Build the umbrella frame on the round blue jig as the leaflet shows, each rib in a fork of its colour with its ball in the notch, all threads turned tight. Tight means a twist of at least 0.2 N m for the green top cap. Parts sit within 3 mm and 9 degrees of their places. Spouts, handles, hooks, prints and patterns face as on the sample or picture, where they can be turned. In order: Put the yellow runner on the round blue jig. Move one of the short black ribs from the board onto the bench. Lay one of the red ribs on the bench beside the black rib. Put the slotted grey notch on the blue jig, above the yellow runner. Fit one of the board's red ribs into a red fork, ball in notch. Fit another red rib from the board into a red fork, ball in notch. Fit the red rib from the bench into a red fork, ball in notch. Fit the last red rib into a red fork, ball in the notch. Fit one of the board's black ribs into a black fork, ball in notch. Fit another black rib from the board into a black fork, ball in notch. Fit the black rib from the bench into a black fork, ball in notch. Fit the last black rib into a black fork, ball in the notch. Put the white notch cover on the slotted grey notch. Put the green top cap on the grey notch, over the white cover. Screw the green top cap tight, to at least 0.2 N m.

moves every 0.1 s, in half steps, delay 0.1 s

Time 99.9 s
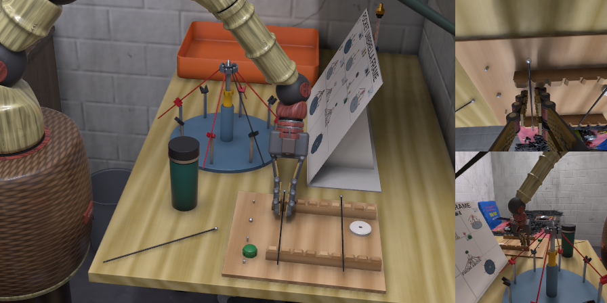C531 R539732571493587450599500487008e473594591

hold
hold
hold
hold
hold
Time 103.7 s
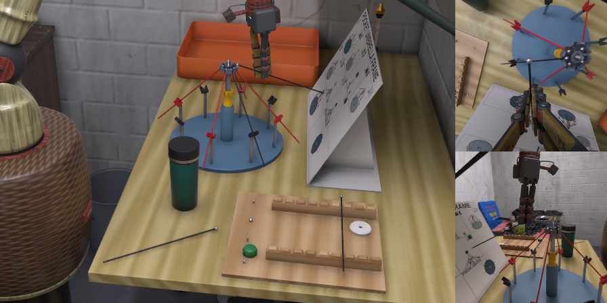C531 R529679654501600500463501593001e449561611

R476542584485486538500
R475550560489496526500
R479544535494500514500
R483524514499500507500
R490508504
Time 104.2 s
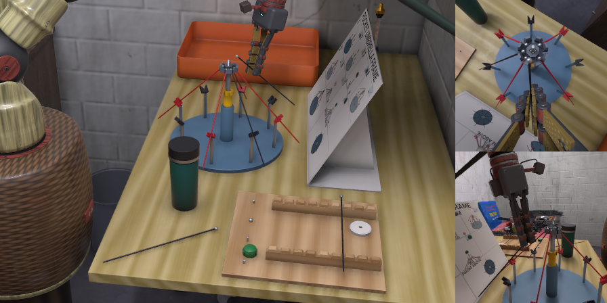C531 R524690671477597488453500588001e459579624

hold
hold
hold
R497498497
R496502496
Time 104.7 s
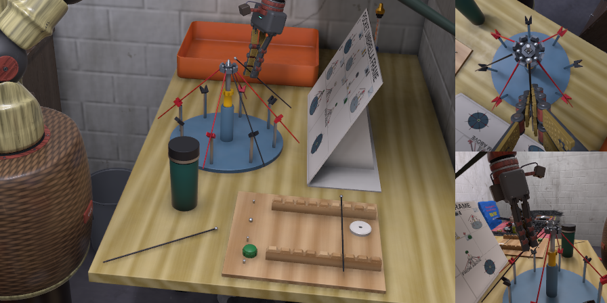C531 R524691672477596488453500588001e460580625

R494508494
R493512496
R494514497
R496514499
R497514497
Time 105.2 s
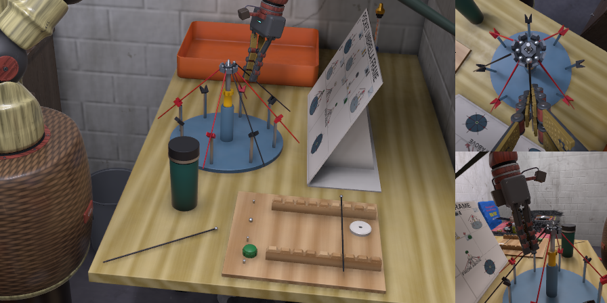C531 R523695671477596488453500588001e460581625

R497506497503500500500
R497500497
hold
hold
hold
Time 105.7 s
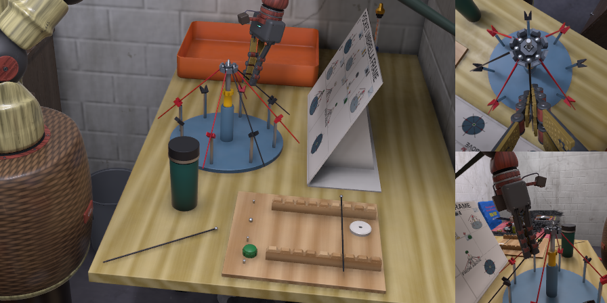C531 R523696671476597489453499588001e460581625

R497496497500500500510
hold
hold
hold
hold
hold
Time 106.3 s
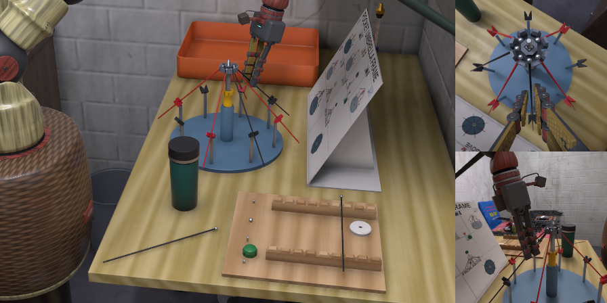C531 R523696671476597489453499588016e460581625

R499482499
R500458500
R503432497499504499494
R500416486499514499500
R491414466501526499500
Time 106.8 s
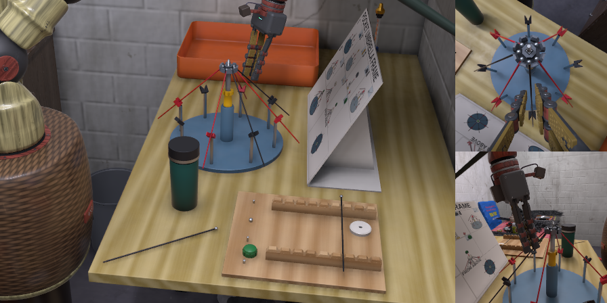C531 R524687671477597489455500589016e458576623

R479426436503536497500
R466448412501544496500
R454474401500550497500
R450492400500552497500
R450500400500554497500
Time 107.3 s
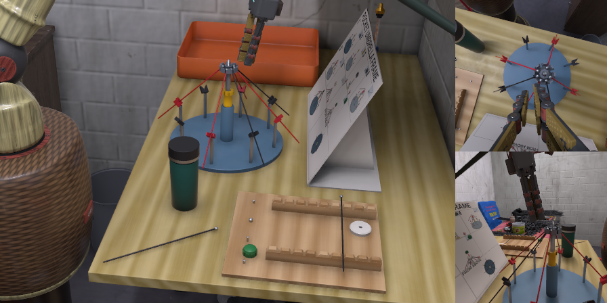C531 R516674651478598499492499600010e446556605

R447502400499558499500
R447502400497560497500
R447502400497562497500
R450500403497564497500
R454500404496564496500
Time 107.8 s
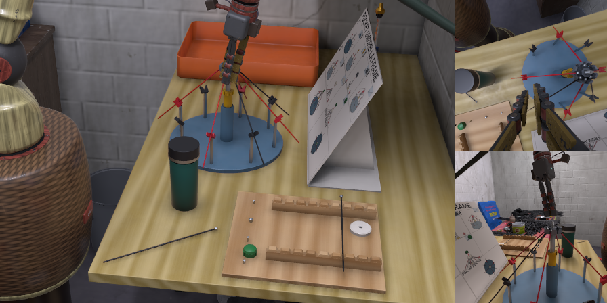C531 R503675625484598510546499589010e432544588

R457502407496564496500
R459502411494564497500
R463502412494564497500
R469502415493562499500
R471502415493562499500
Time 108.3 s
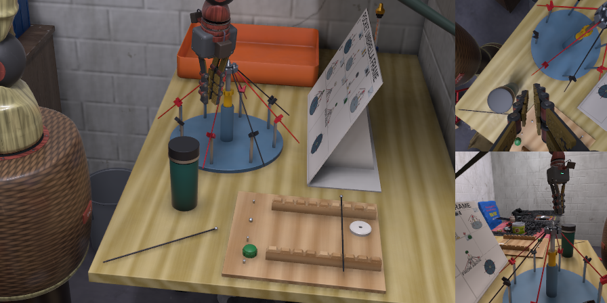C531 R492677601495599513588499547010e418538577

R474506415494564500500
R477508415494564500500
R480516418493564501500
R484524419493564501500
R488536421493564501500
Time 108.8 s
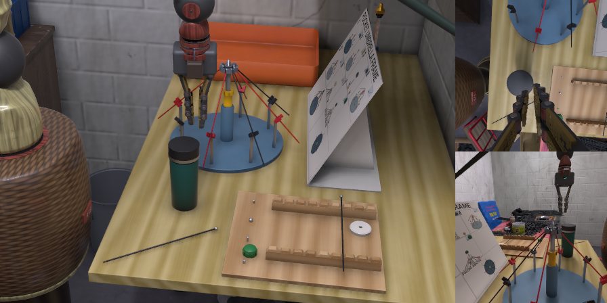C531 R486680579501599510599500489010e412536571

R490546425493564501500
R493560431493564501500
R495576436493564504500
R500592446494560503500
R503602458494556503500
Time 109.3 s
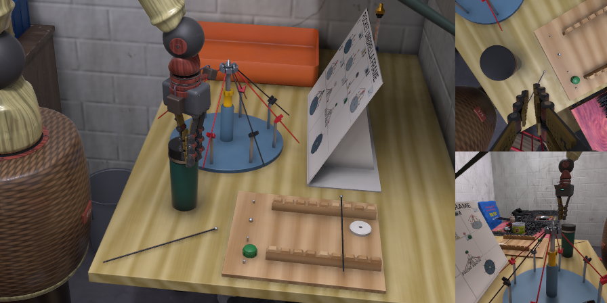C531 R485697561502600504576501435010e426543565

R501602470496550501500
R500596483496540501500
R499578493497528500500
R499556496497516500500
R499532499
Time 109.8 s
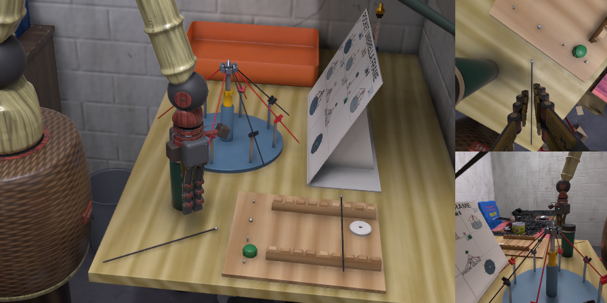C531 R485721555501600501546500411010e444556561

R497512500500502500500
hold
hold
hold
hold
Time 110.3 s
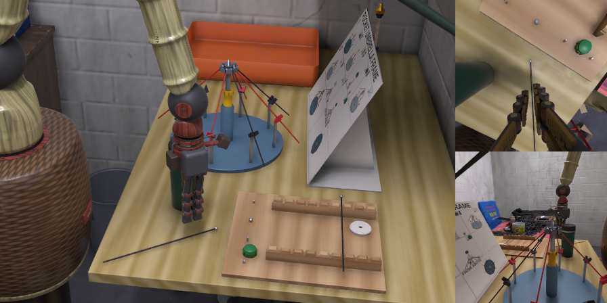C531 R485724555501600500544500410010e446557561

hold
R500498500
hold
R499498499
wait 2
R497520497
R496542496
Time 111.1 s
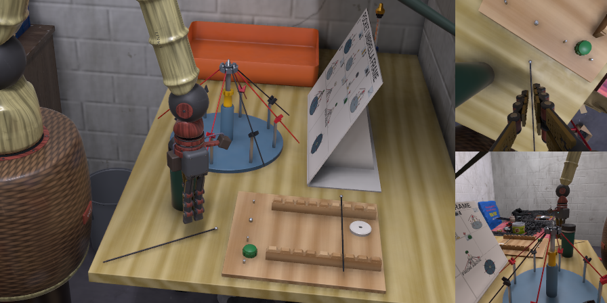C531 R485725555501600500545500410010e447559561

R493552496
R497544497
R496536499
R496526499
R496512499
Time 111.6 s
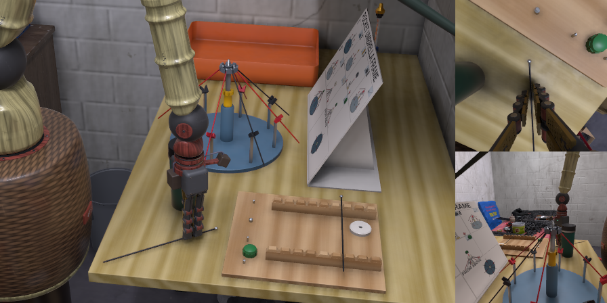C531 R485737555500600500545500410010e456568559

hold
R499500499501500499490
hold
R499500499500500500500
hold
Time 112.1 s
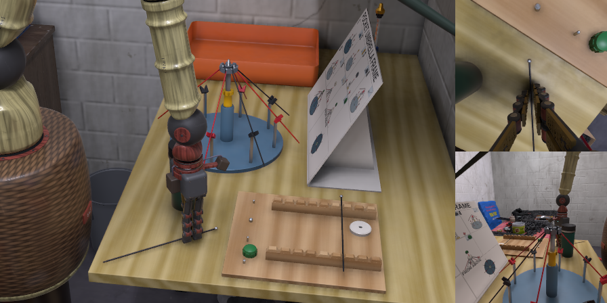C531 R485738554501600500544500410010e456568559

R497500500
hold
hold
hold
hold
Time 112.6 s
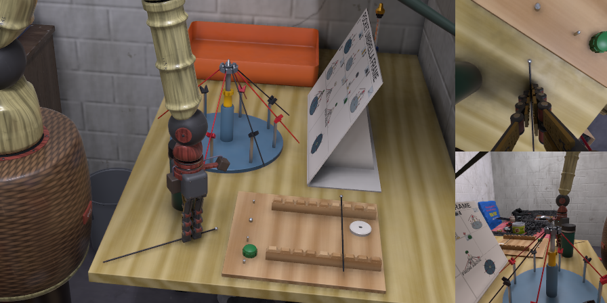C531 R485738554501600500545500411002e456568559

hold
hold
hold
hold
hold
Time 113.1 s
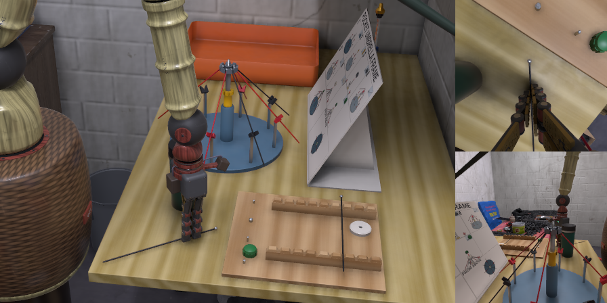C531 R485738555501600500545500411001e456568559

R499472499
R499442499
R499412501
R496396504
R499388510
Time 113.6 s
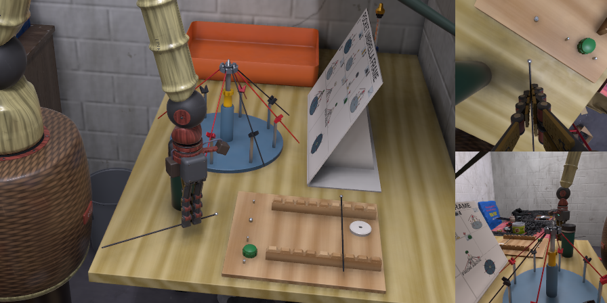C531 R484722555501600500545499410001e444556561

R500388517
R500390528
R500392540501498501500
R502398555504498499500
R500408568508498497500
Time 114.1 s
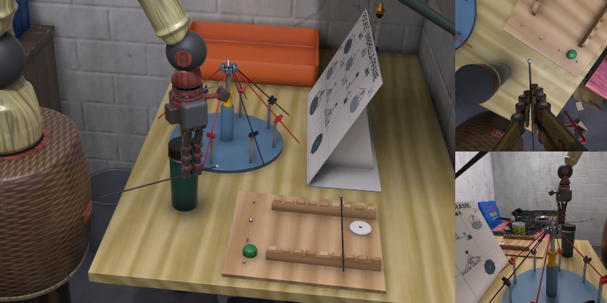C531 R485694564502600501545500411001e421540569

R499424583516498493500
R500440596524498487500
R503460605531496483500
R503474607535496481500
R503488607534494480500
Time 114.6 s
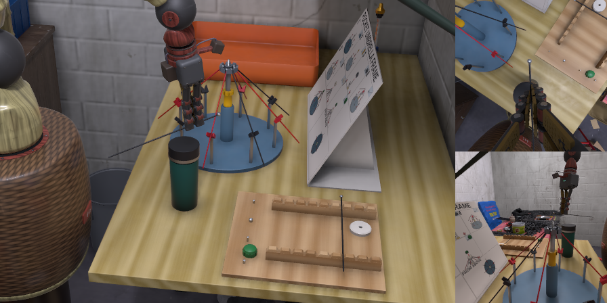C531 R486680590514597521548512413001e406536573

R505498606535492479500
R506504605535492479500
R506506605535492479500
R508506609532490479500
R509506610532490479500
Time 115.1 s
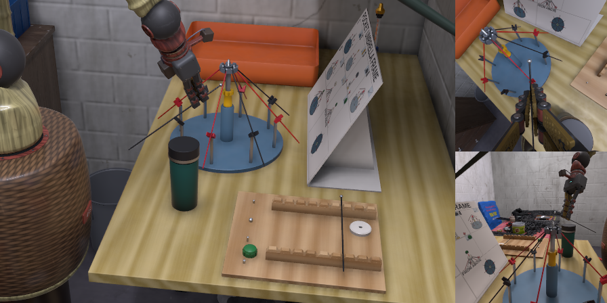C531 R488682619528583549558526423001e404542575

R509506610530490479500
R509506610528488480500
R508508603523490483500
R506512590517492486500
R500518565513496490500
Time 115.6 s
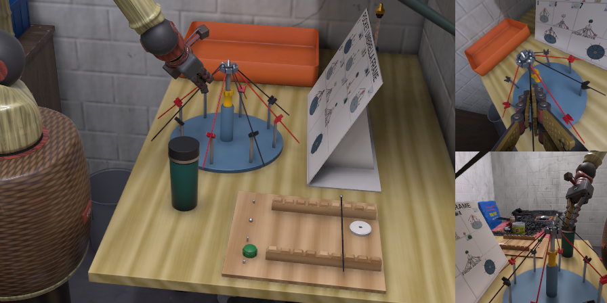C531 R490685647534566567569531434001e407556580

R499522538
R499514516
R497502503501498499500
hold
R497498497500500500500
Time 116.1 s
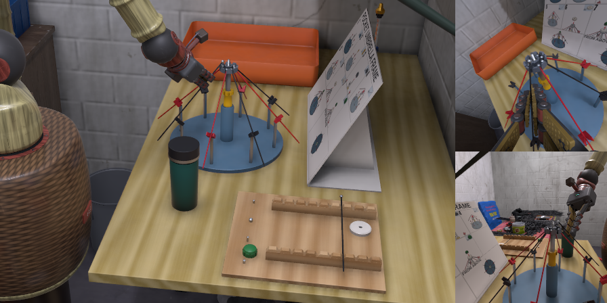C531 R491689652535563570570532436001e409560582

hold
R500504503
R501508504
R500514503
R499514499
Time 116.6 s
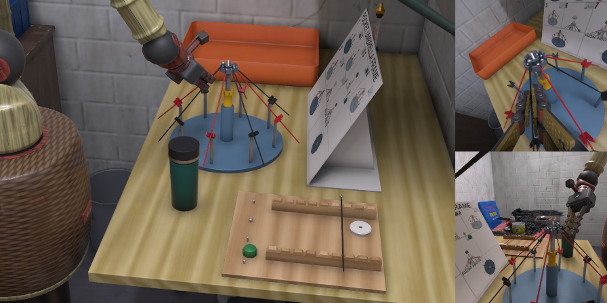C531 R491691653535563569570532436001e411561583

R497514497
R499512499
R499506499
hold
R499498499
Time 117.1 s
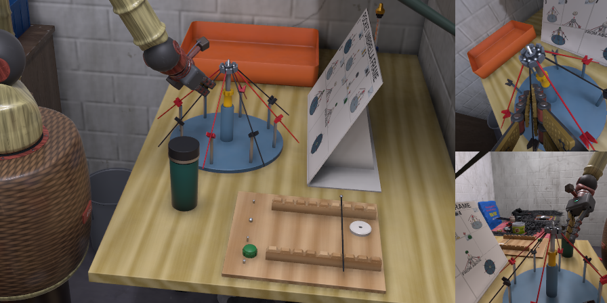C531 R491694653535563569570532436001e413563583

hold
R499498499500500500510
hold
hold
hold
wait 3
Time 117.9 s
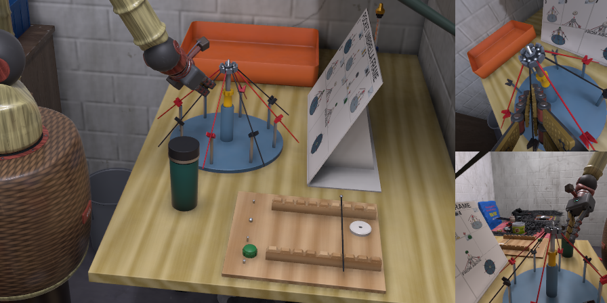C531 R491694653534563569570532436001e413563583

hold
hold
hold
R496492496501500499494
R496472484
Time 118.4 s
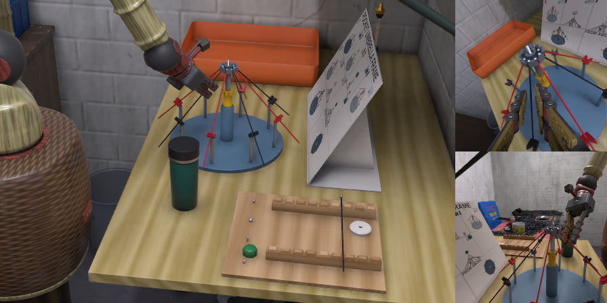C531 R491694653535563569570532436016e413563583

R500454469499498501500
R521450445494496506500
R542466426489492511500
R563490419483488514500
R576510418480486517500
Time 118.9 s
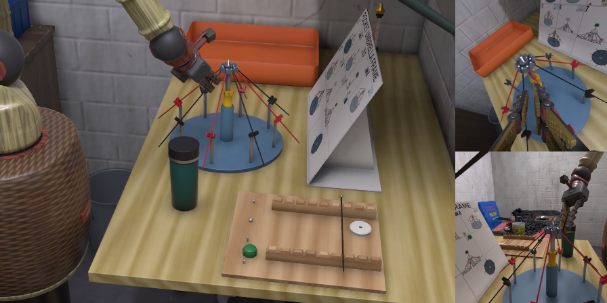C531 R497685640529568567571532437010e418554579

R580520419476484518500
R579520420473484519500
R575518422470482516500
R570516426469482514500
R568516429468482513500
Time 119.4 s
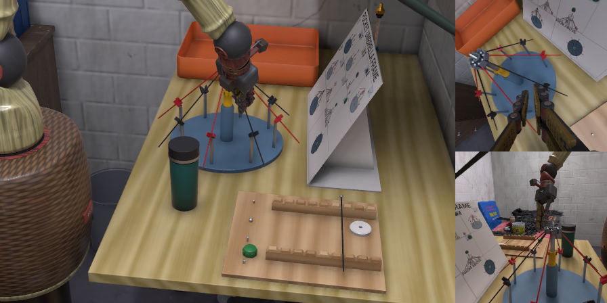C531 R518691620507585553575530442010e442557577

R568516432468480513500
R566516436468480510500
R565518437466480509500
R561516439468480507500
R561516439467478504500
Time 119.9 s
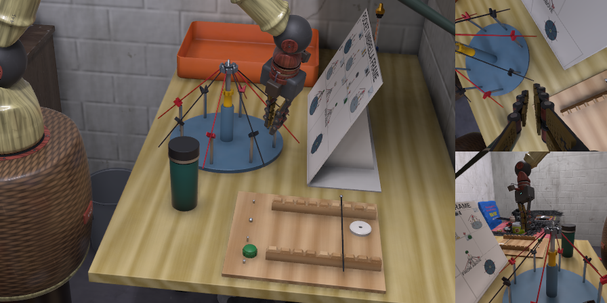C531 R536696603489596526583523449010e460567578

R559516438466478503500
R559518438467478502500
R561518439467478502500
R562518438469476500500
R563520436467474499500
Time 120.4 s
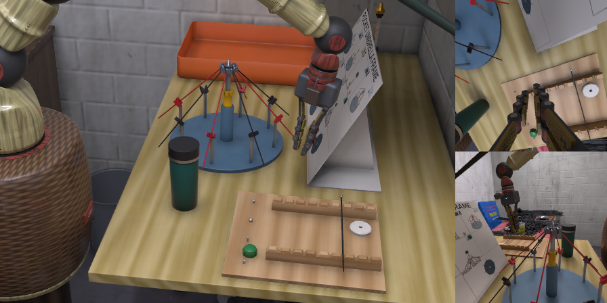C531 R553701587484599495591513461010e473582581

R563526433467474496500
R562540432469476494500
R559556435470476496500
R546572447475478494500
R531578466480482494500
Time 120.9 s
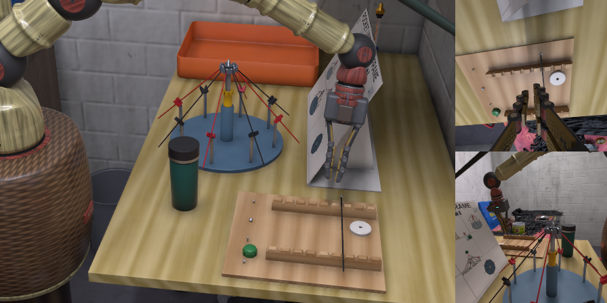C531 R570712570489594467598504480010e484601583

R514566483487488496500
R503546494493494496500
R497522497
R496506499499498499500
hold
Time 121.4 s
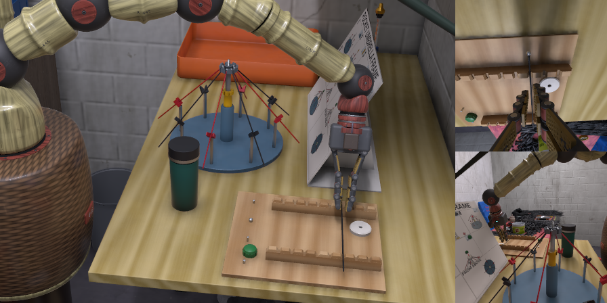C531 R573725567494591459599500487010e486608585

hold
hold
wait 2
R494496497
hold
hold
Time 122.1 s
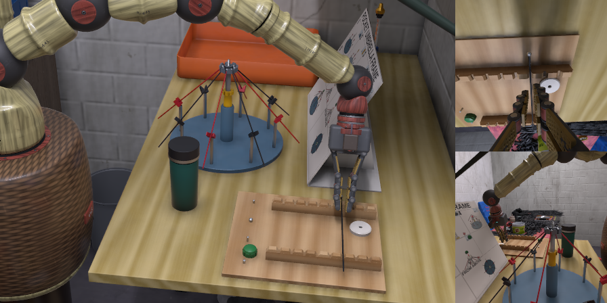C531 R573725567495591458599500487010e486608585

hold
R496504484
R496512473
R494518472
R496516482
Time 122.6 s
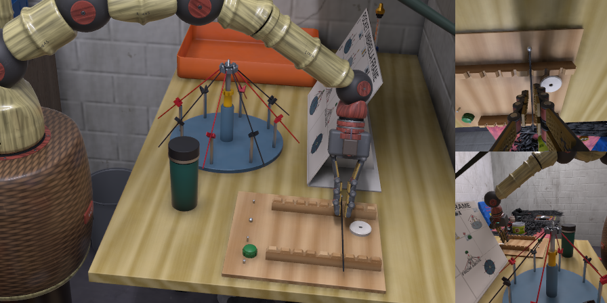C531 R573728563494591458599500487010e486610583

R496516490
R497512497
R496506499
hold
hold
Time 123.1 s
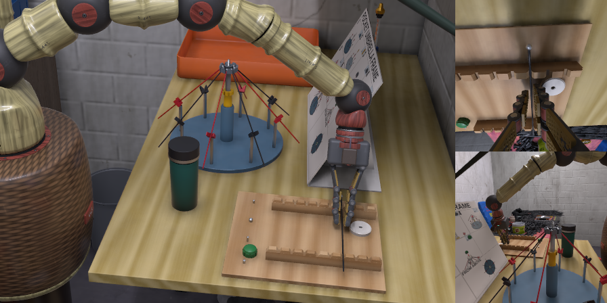C531 R573732562494591458599500487010e487612582

R499496499500500500490
R499496499
hold
hold
hold
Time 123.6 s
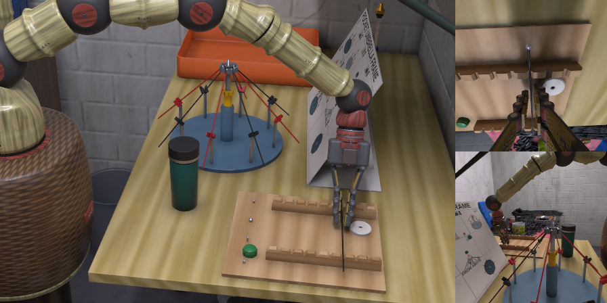C531 R573732562494591458599500487008e487612582

hold
hold
hold
hold
hold
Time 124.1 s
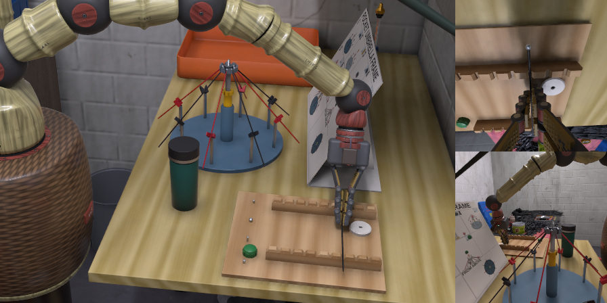C531 R573732562494591458599500487002e487612582

hold
hold
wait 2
R497494497
hold
hold
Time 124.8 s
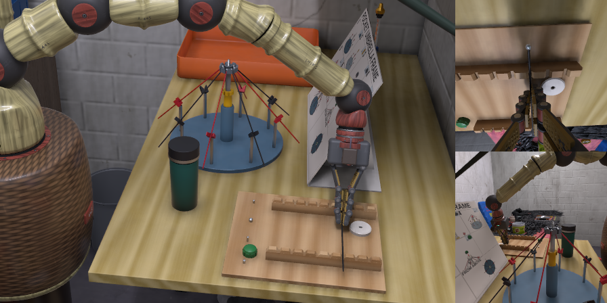C531 R573732562494591458599500487001e487612582

hold
R497470500
R496442501500494500500
R492412511501478499500
R479402524500462500500
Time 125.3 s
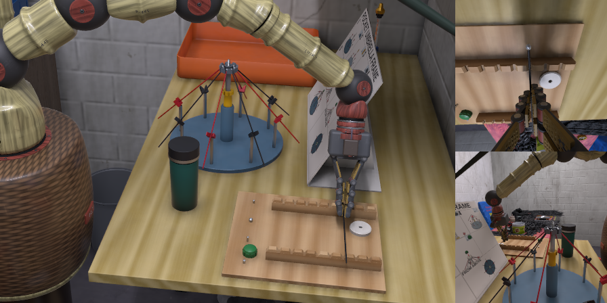C531 R572722563498591458600500495001e483602583

R465400538500450500500
R451410547499444501500
R442420550499440501500
R441424551501438501500
R438426554501436501500
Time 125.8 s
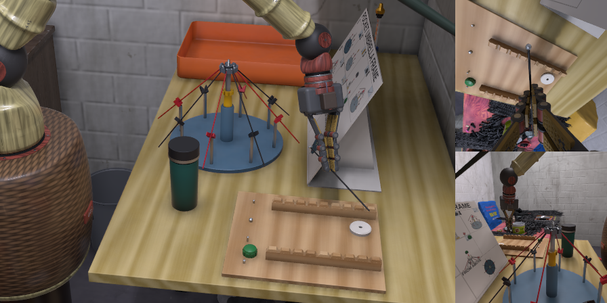C531 R560699576520590462589499546001e462572587

R438428557500436503500
R439432561500438503500
R442436564500438503500
R444440568503436506500
R445446572504436510500
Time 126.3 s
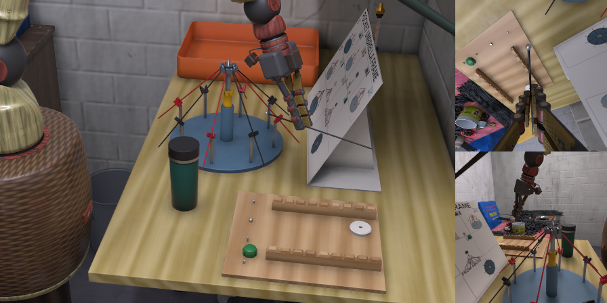C531 R544682593536591480548501588001e439552586

R449448577506438514500
R452450579506438514500
R454452584504438516500
R454454586501438516500
R455454588499438518500
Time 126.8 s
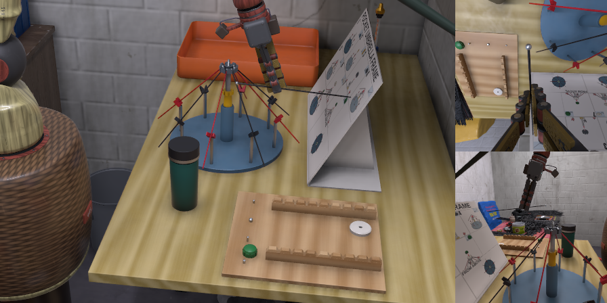C531 R531669615530595501492501600001e427543587

R457454589497436520500
R458458591496438518500
R459460592496438518500
R459460592493438518500
R459462592489438517500
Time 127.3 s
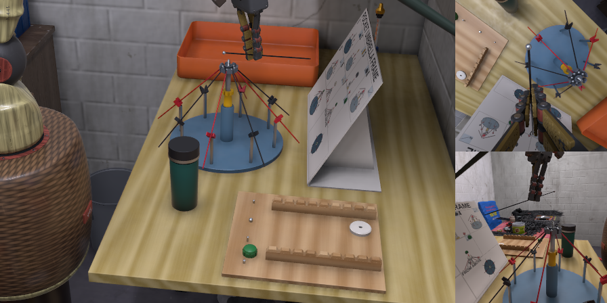C531 R520659639511599508438501579001e427543593

R458468591486438514500
R457474592485440516500
R455482591484440513500
R455496588482440510500
R455516585480440506500
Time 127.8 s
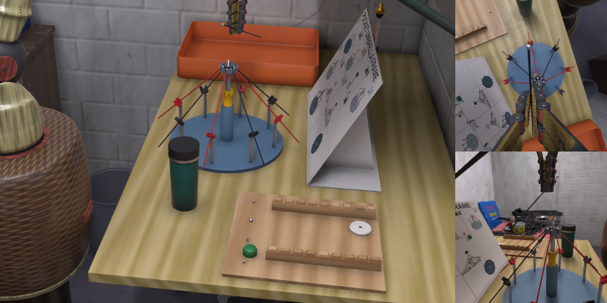C531 R509654663498600494406500533001e430548608

R455538579480440506500
R461564565480440503500
R469584551480442500500
R475598534482446496500
R477600523484450496500
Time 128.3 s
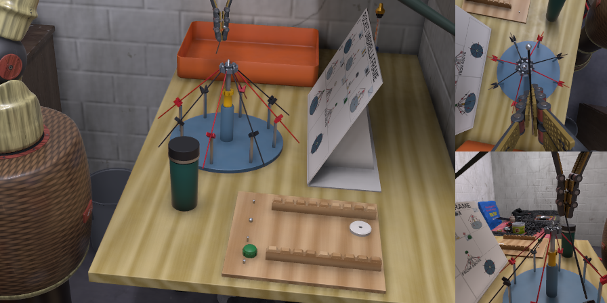C531 R500673680505597475402500480001e432559627

R477592511487458496500
R477582503490466496500
R483562500496478496500
R487542499499488496500
R493518499
